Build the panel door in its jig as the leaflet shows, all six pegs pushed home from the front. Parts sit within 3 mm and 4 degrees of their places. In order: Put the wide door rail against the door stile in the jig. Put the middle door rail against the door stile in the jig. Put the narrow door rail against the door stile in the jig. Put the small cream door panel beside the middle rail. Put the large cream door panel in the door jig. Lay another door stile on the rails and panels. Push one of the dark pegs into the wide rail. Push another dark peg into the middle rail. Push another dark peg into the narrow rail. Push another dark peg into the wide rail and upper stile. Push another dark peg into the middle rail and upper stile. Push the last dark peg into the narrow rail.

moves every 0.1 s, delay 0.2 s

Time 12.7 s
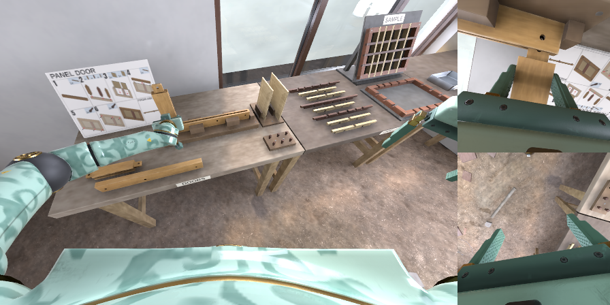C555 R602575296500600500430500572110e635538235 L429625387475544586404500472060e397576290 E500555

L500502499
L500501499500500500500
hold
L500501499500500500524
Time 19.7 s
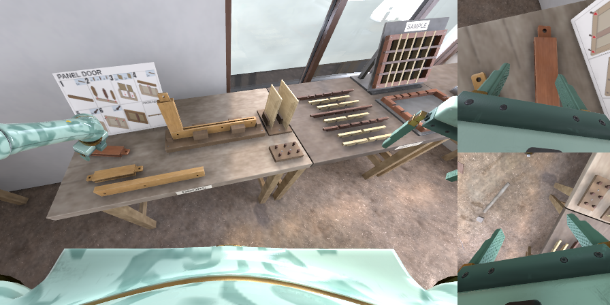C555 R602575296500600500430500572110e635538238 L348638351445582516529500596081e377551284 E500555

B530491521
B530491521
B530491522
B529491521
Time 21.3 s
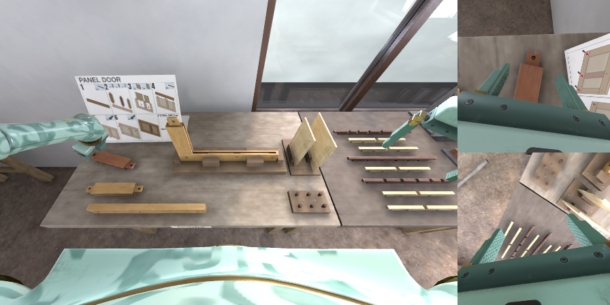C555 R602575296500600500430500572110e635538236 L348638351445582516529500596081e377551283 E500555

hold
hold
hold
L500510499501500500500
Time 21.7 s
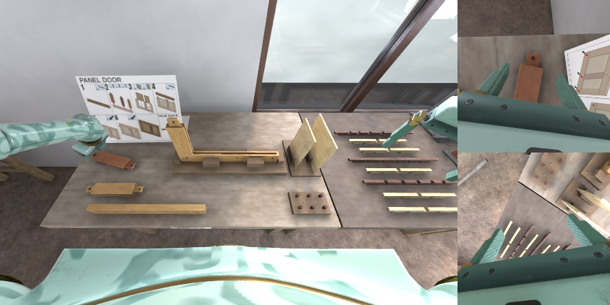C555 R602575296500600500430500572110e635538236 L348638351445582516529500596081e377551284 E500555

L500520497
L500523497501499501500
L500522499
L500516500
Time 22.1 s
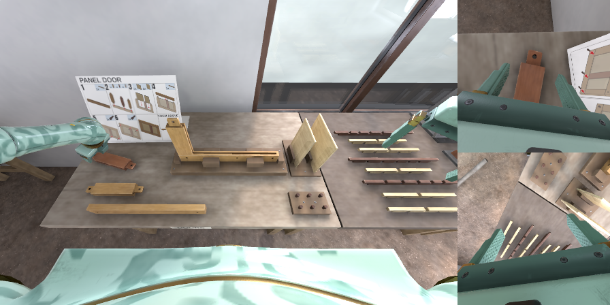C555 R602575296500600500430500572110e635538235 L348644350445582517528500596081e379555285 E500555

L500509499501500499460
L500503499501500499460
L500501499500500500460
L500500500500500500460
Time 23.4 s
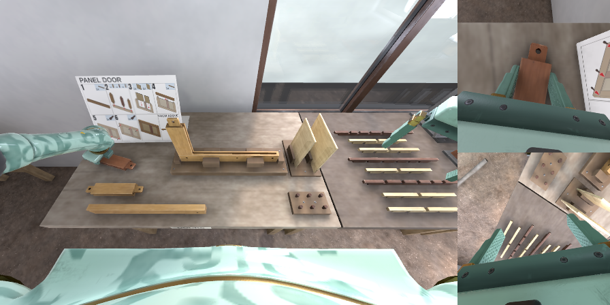C555 R602575296500600500430500572110e635538235 L348646350445581518528499596050e378555283 E500555

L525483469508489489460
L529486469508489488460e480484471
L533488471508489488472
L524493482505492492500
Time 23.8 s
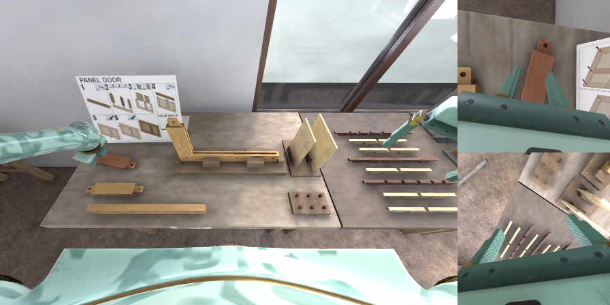C555 R602575296500600500430500572110e635538235 L357638339454586519514485598013e367546271 E500555

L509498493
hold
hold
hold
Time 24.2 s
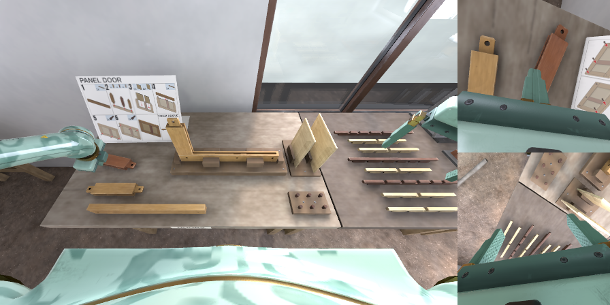C555 R602575296500600500430500572110e635538235 L365635333460589521504478598000e365545266 E500555

L495495504498502502511
L489492510496504505540
L480493518494506507540
L473497525493507509540
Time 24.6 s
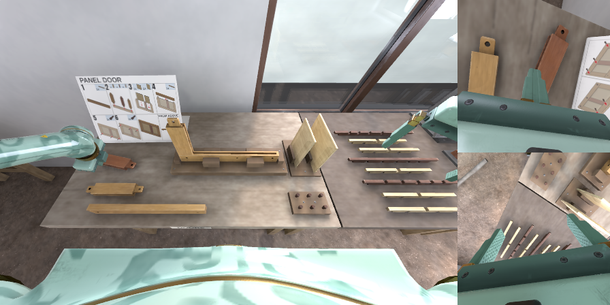C555 R602575296500600500430500572110e635538236 L363634334458589520506481598014e366545268 E500555

L471504527492508510538
L473509525492508509512
L481510517494506507500
L489508510497504505500
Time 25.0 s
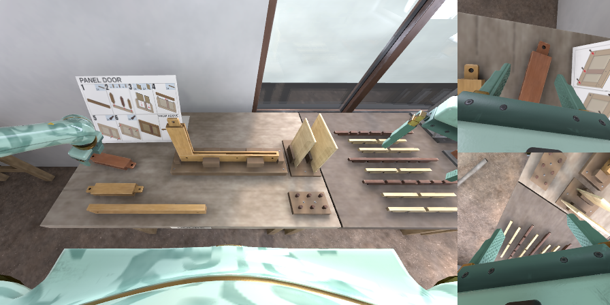C555 R602575296500600500430500572110e635538235 L352634345449585515518494598080e373548279 E500555

L495505504499502503500
hold
hold
L499500499500500500500
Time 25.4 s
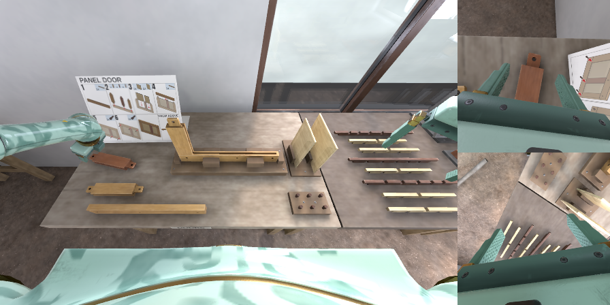C555 R602575296500600500430500572110e635538235 L347637349444582514524500597080e376551282 E500555

hold
L500499500
L500501500
L500510500501499501500
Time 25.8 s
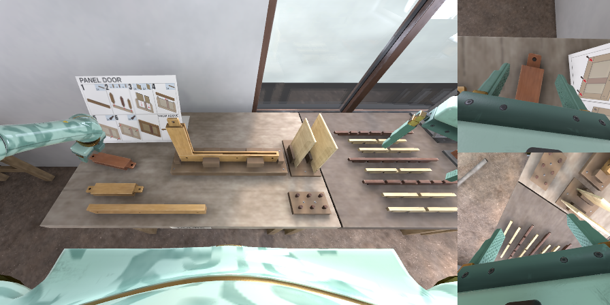C555 R602575296500600500430500572110e635538235 L347637349444582514524500597080e376551282 E500555

L500520499502499501500
L501525499
L501524499501500500500
L501517500
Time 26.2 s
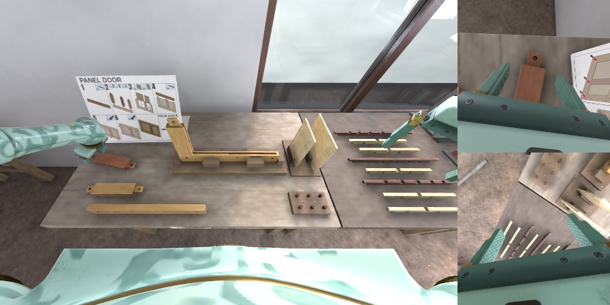C555 R602575296500600500430500572110e635538235 L347643349444581514523499597080e378556284 E500555

L500509500500500500460
L500504500500500500460
L500501499501500500460
L500500499500500500460
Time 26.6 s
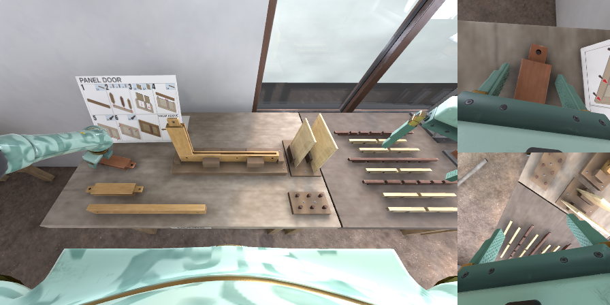C555 R602575296500600500430500572110e635538235 L347650349443581515523498597049e381559285 E500555

L500500500500500500490
L500500500500500500490
L500500500500500500490
hold
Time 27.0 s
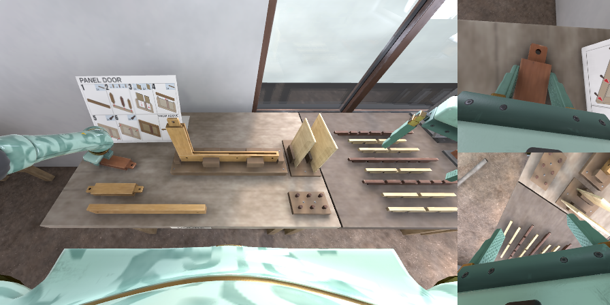C555 R602575296500600500430500572110e635538235 L347650349443581515523498597049e381559285 E500555

hold
L500487499e494488498
L501475497501499499500
L509474486504495495500
L519479474507491491500
L525483469508489489500
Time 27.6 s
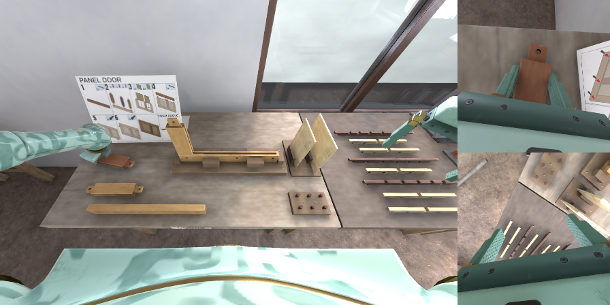C555 R602575296500600500430500572110e635538235 L348644347444582515521496598049e375552281 E500555

L530485469509489488500
L535487471509489488500
L538488473508489488500
L542488475508488488500
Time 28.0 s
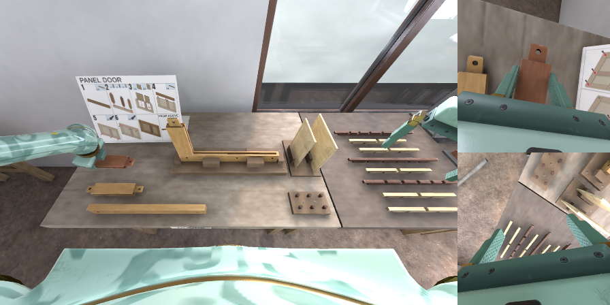C555 R602575296500600500430500572110e635538235 L360637334456588519504481598049e365546267 E500555

L545488477508488488500
L548489479508489488500
L549490481508489489500
L551491482508489489500e500497501
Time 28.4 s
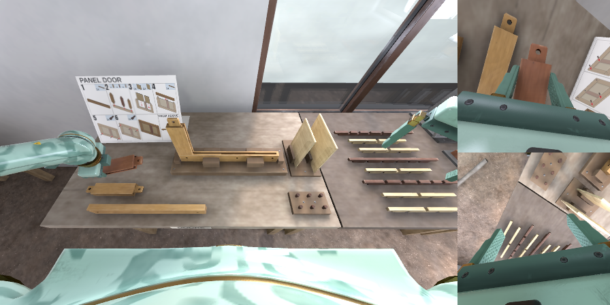C555 R602575296500600500430500572110e635538235 L379632323468592524483469594049e362544259 E500555

L551491485508490489500e502499506
L552491487508490489500
L553492489508490489500
L553493491508490489500
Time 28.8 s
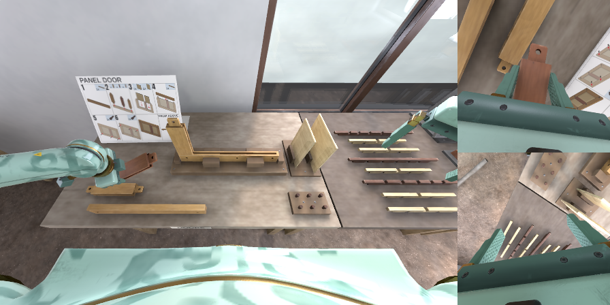C555 R602575296500600500430500572110e635538235 L401627316478592532463462585049e363545261 E500555

L553493492508490489500
L553493494508490489500
L553493496508490489500e523513536
L553493498508490489500e529515538
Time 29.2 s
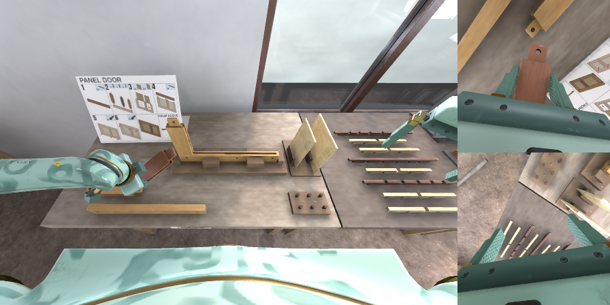C555 R602575296500600500430500572110e635538235 L425624312487590541444460572049e369550272 E500555

L553493501508490489500e534519537
L554494502508490489500e538522535
L553494504508490488500e543522531
L552494507509489488500e544522526
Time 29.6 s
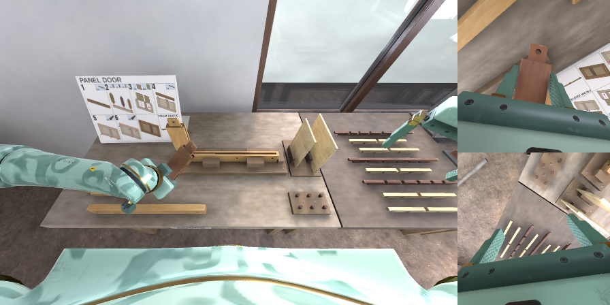C555 R602575296500600500430500572110e635538235 L448622312495586551428462558049e384558289 E500555

L551494509509489488500e546522522
L549494511509489488500
L546495514509489488500
L543495518509489489500
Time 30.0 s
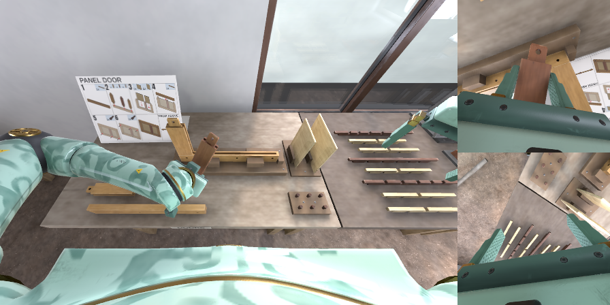C555 R602575296500600500430500572110e635538235 L474619317501578563412471537049e405568299 E500555

L541495520509489489500e538513505
L537496522509489488500e533509504
L532497525509490488500e529508502
L527498528509490489500e525506501
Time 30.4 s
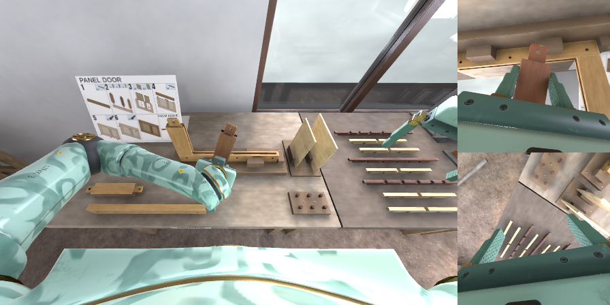C555 R602576296500600500430500572110e635538235 L493617326502569573403483518049e422575301 E500555

L522497529508490490500e521502501
L515498523507492491500e515500501
L509499517505495494500
L503499510503498497500
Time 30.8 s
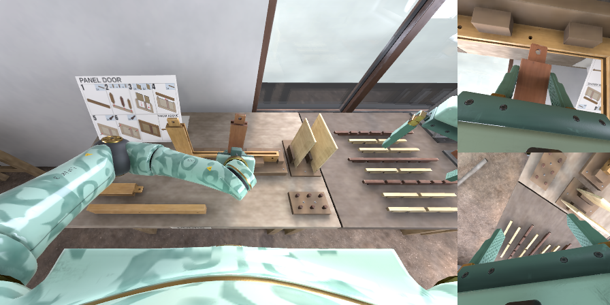C555 R602575296500600500430500572110e635538235 L503616336500560580400496504049e432576302 E500555

L499499503501499499500
hold
hold
L500504507
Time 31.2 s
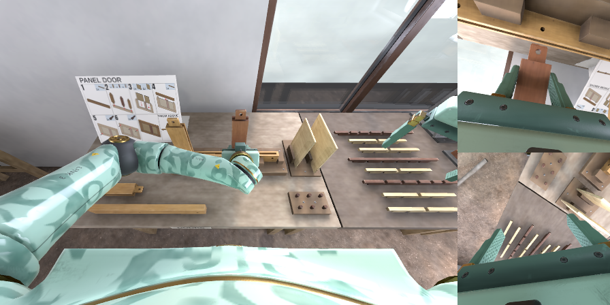C555 R602575296500600500430500572110e635538235 L504616339500557582400500500049e433576302 E500555

L500508514501500501500
L499510513
L499510508
L499509503
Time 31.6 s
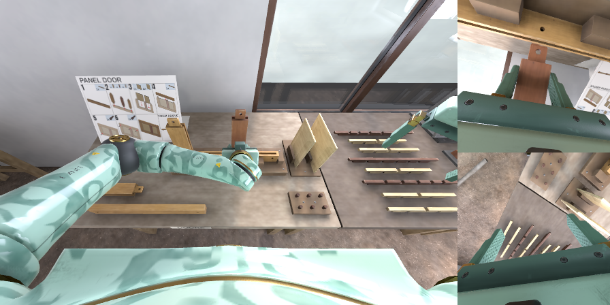C555 R602575296500600500430500572110e635538235 L504619343499557582400499500049e434576302 E500555

L500507500
L500504499
hold
hold
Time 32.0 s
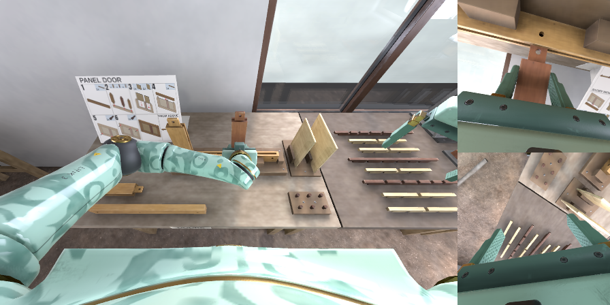C555 R602575296500600500430500572110e635538235 L504623345500556583400499500049e434576302 E500555

hold
hold
L500506500e501499501
L500512500e503501500
L500514499e502503498
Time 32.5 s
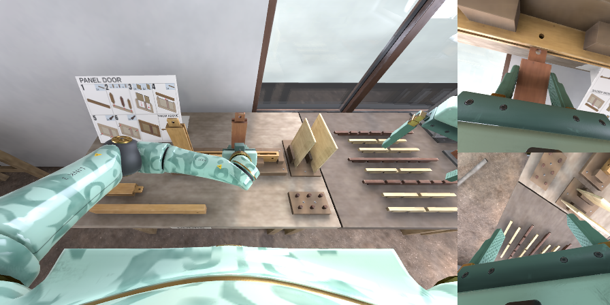C555 R602575296500600500430500572110e635539235 L504623345500556583400499500049e435576302 E500555

L499513499
L500507499
L500502499
hold
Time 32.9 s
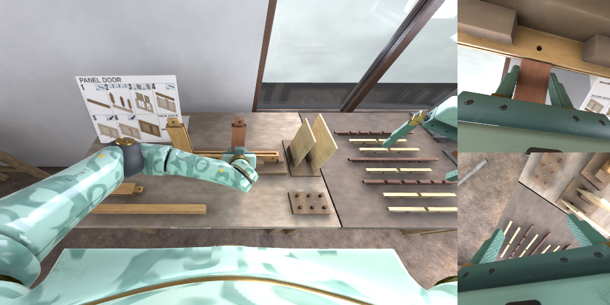C555 R602575296500600500430500572110e635538235 L504629345500556583400499500050e436578301 E500555

hold
L500501499500500500524
hold
hold
L500500500
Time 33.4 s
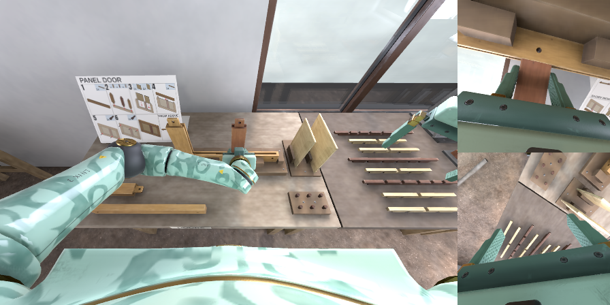C555 R602575296500600500430500572110e635538235 L504629345499556583400499500074e436578301 E500555

hold
hold
hold
L500494489
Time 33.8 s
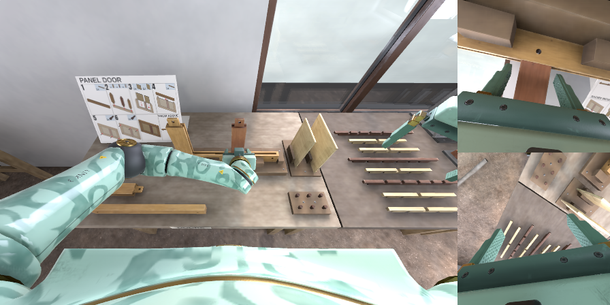C555 R602575296500600500430500572110e635538235 L504629345499556583400499500073e436578301 E500555

L499488477499500499500
L495485470498498498500e492510494
L491487470496495496500e492512491
L486493479494492494500e488513490
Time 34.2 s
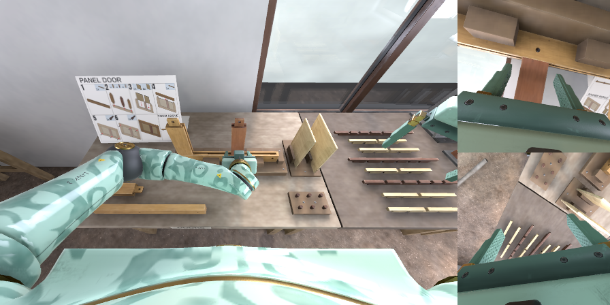C555 R602575296500600500430500572110e635538235 L504625336500558582400501499073e433581299 E500555

L480499488492490492500e483511490
L476502492490488491500e478508491
L473503493490488490500e475507490
L469504493491489490500e471512483
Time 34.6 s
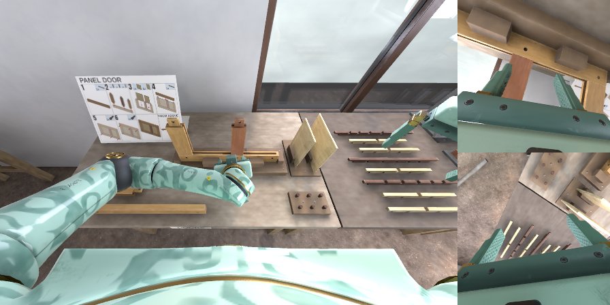C555 R602575296500600500430500572110e635538235 L496624329496568574402511484073e426585295 E500555

L467504493491489491500e469512480
L464504493490489491500e467504484
L463504493490489491500e464497486
L461505493490489491500e461493485
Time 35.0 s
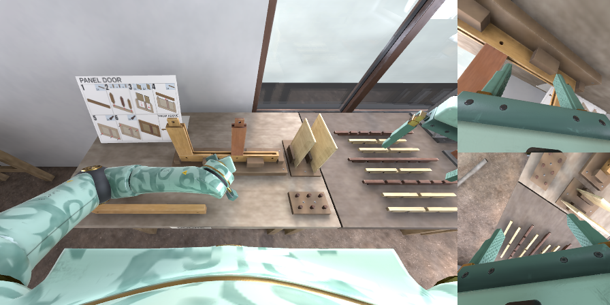C555 R602575296500600500430500572110e635538235 L479626326496580560410523463073e412589288 E500555

L459505493491489491500e460489484
L458505492491489491500e459486481
L458504492490489490500e459483479
L457505493490489490500e459480476
